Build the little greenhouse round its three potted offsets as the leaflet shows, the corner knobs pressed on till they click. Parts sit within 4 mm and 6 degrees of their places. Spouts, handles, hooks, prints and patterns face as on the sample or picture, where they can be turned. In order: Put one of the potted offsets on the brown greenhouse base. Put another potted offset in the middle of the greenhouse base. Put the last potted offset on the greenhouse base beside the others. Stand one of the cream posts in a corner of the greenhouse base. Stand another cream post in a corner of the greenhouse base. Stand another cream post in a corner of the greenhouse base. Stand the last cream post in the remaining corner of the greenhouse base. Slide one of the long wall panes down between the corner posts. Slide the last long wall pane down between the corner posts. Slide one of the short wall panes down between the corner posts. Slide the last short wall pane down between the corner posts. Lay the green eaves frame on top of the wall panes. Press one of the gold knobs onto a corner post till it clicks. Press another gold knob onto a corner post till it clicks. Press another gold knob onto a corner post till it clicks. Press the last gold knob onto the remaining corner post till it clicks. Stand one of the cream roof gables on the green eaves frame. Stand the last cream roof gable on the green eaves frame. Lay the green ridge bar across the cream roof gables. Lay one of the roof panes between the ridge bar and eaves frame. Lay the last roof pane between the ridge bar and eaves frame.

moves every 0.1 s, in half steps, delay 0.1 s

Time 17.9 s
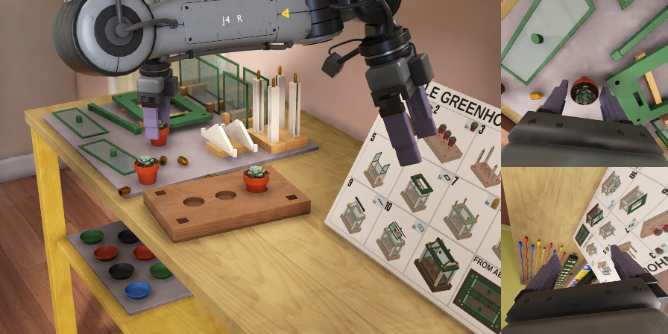C525 R557611502535592485539500592094e458561470 L450666649500600500524500597060e402537672

hold
L500500500500500500495
hold
hold
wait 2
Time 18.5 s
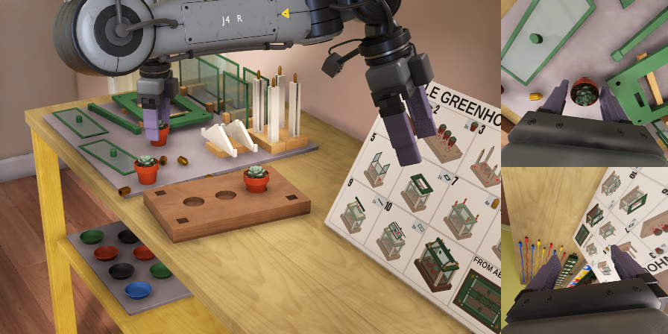C525 R557611502535592485539500592094e458561470 L450666649500600500524500597055e402538671

L500500500500500500495
hold
L500500500500500500495
hold
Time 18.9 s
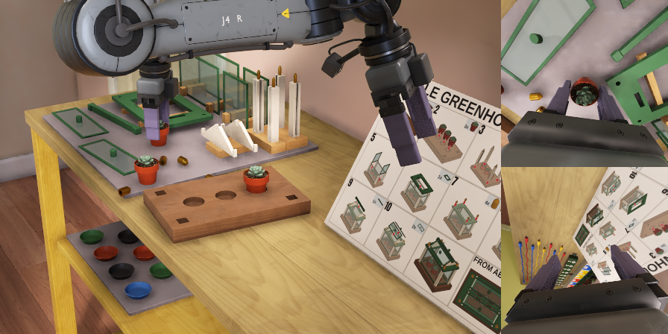C525 R557611502535592485539500592094e458561470 L450666649500600500524500597047e402538671

L500500500500500500495
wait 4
L500478500
L502458495500498500500
L505452478501494503500
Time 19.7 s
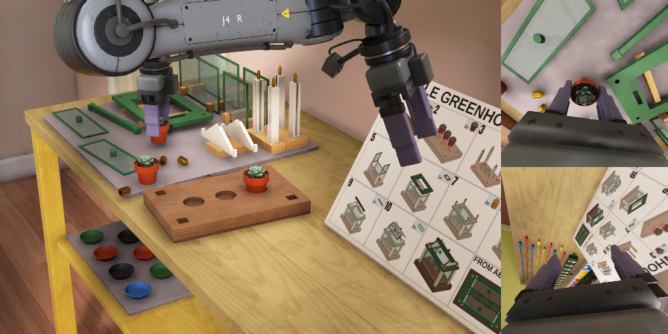C525 R557611502535592485539500592094e458561470 L450663649500600500524500597047e402537672

L511454455503490503500
L524456427505486504500
L530462404506480507500
L537472392507474510500
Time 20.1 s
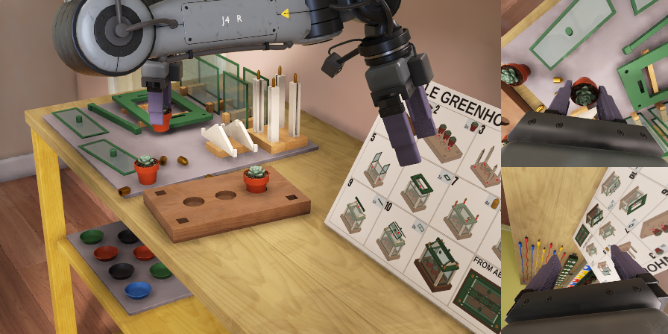C525 R557611502535592485539500592094e458561470 L453652637497600503515497599047e399536671

L541480389507470510500
L545486389506468507500
L549490390504466506500
L555496391501466503500
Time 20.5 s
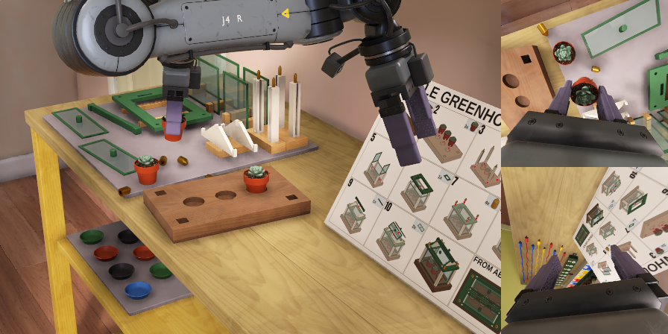C525 R557611502535592485539500592094e458561470 L463648612489599506491493599047e401549653

L562502392499468497500
L567512399497470492500
L570520407496474489500
L567528425495482487500
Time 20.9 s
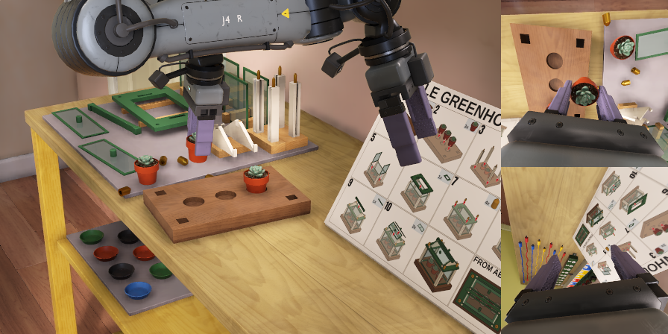C525 R557611502535592485539500592094e458561470 L477650589491600503467495594047e413560639

L559534447496488485500e564518485
L536534472498492490500
L516530489498496495500
L502520496
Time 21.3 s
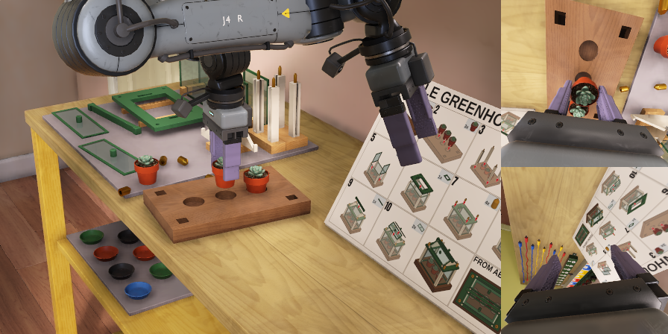C525 R557611502535592485539500592094e458561470 L488657578499600500459500591047e426564634

hold
hold
hold
L499500502
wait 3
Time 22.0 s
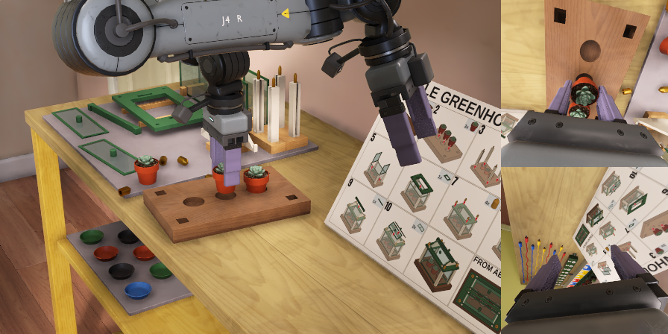C525 R557611502535592485539500592094e458561470 L488659579500600500459500591047e427565633

L500510500502500501500
L500518500
L501520498
L500520500
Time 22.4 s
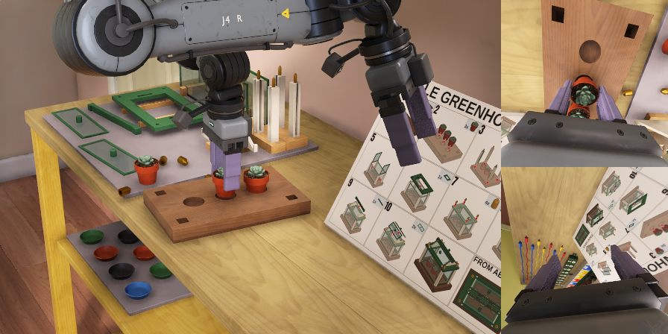C525 R557611502535592485539500592094e458561470 L488661578499600501459499591047e428565632

L500512500
hold
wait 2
L499500502500500500513
hold
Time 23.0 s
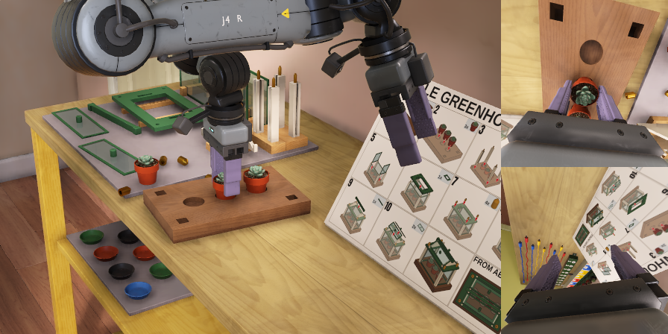C525 R557611502535592485539500592094e458561470 L488664578499600500459499591047e429565632

L500500500
hold
hold
hold
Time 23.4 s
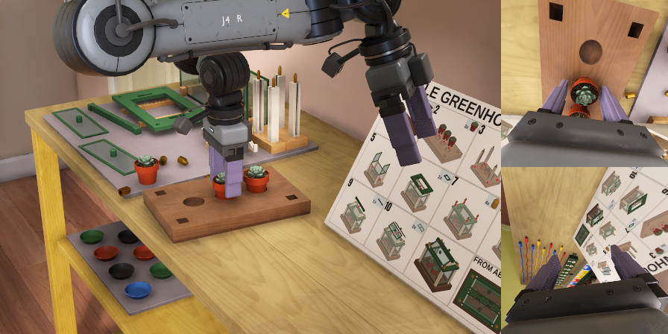C525 R557611502535592485539500592094e458561470 L488664578499600500459499591060e429565632

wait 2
L500480500
L500456500
L499446502
L495446502
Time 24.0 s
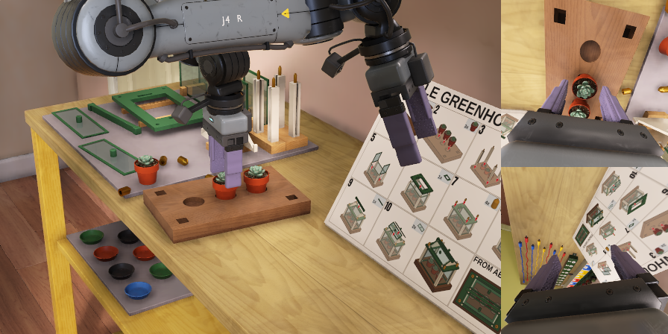C525 R557611502535592485539500592094e458561470 L488657578500600500459499591060e427565633

L477458512501496503500
L456474524500492504500
L429486536500488504500
L410492545501486507500
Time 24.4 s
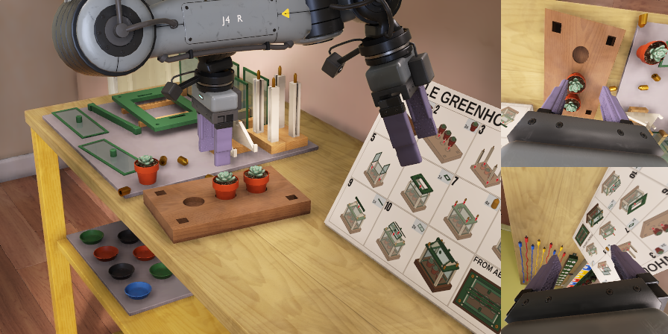C525 R557611502535592485539500592094e458561470 L481649582498600500455499589060e420562637

L399496549499486506500
L398496551499488502500e434452558
L405496550501492498500e456450574
L418498547500498496500e475452574
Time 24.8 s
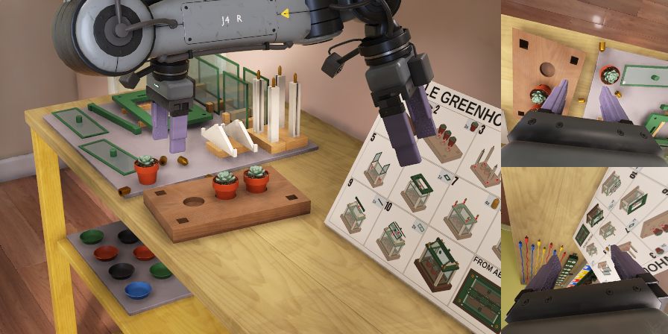C525 R557611502535592485539500592094e458561470 L459648593495600500447497584060e404554647

L438506536501502494500e489464559
L460518526501504494500e500478535
L485528513e504496511
L499532506501502498500
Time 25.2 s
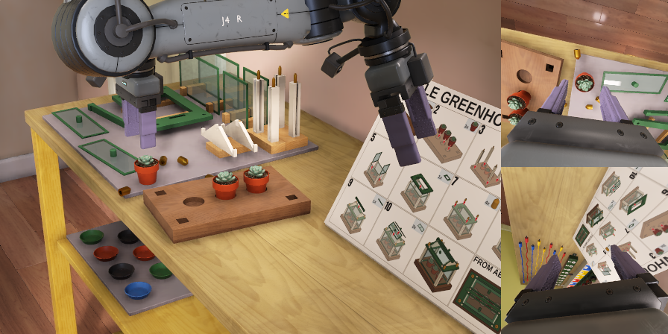C525 R557611502535592485539500592094e458562470 L447650601499600500448499585060e401546660

L504520502
hold
hold
L500500500
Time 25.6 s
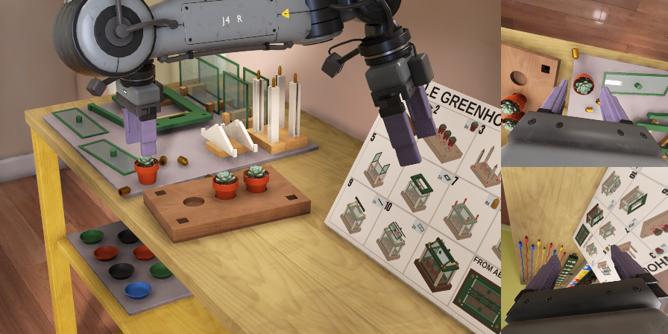C525 R557611502535592485539500592094e458562470 L447654601500600500448499585060e402547659

hold
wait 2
L507518503
L512534508
L511538505498500499500
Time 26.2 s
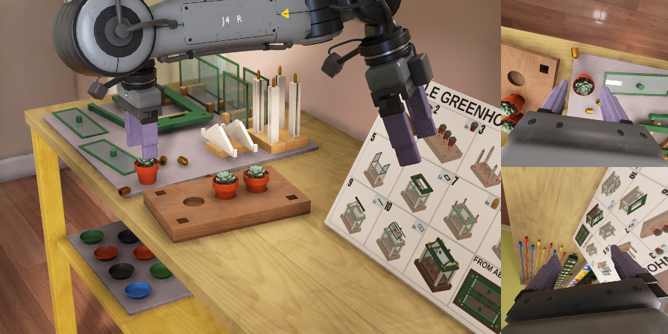C525 R557611502535592485539500592094e458562470 L448656602500600500448499585060e402547659

L505538502
L501536503
L500528500
L500516500
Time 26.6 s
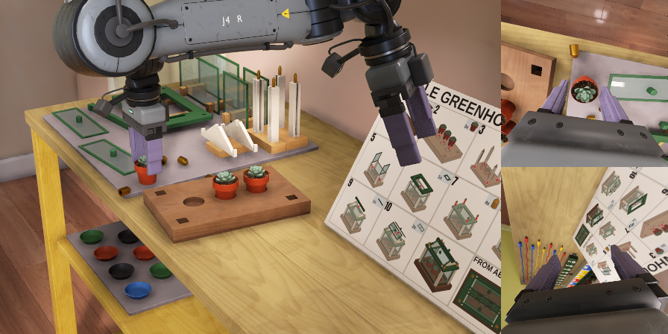C525 R557611502535592485539500592094e458562470 L449665602500600500448500585060e404550655

hold
hold
L500500500500500500495
hold
hold
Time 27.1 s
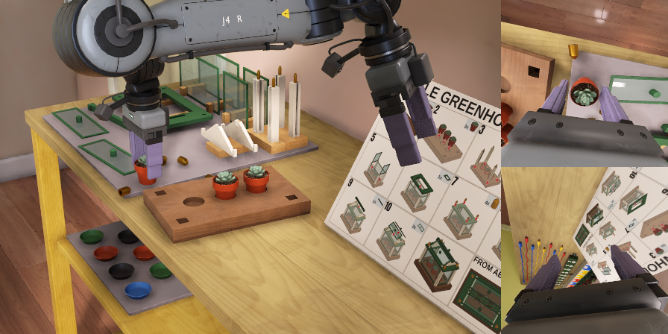C525 R557611502535592485539500592094e458562470 L449666602500600500448500585060e404551654

L500500500500500500495
hold
L500500500500500500495
hold
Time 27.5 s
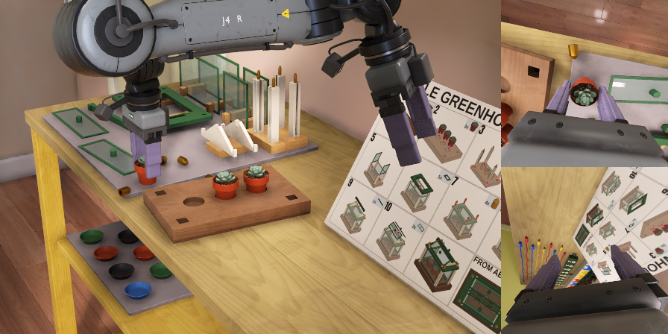C525 R557611502535592485539500592094e458562470 L449666602500600500448500585047e404551654

L500498500500500500496
hold
L500500500500500500496
hold
hold
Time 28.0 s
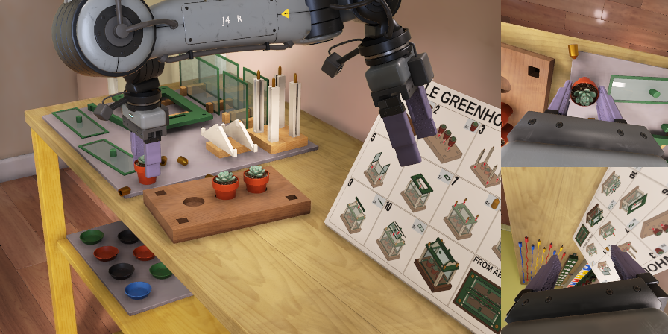C525 R557611502535592485539500592094e458562470 L449666602500600500448500585047e404551654

L501480498
L502460496
L506456483497502503500
L516460463495506506500
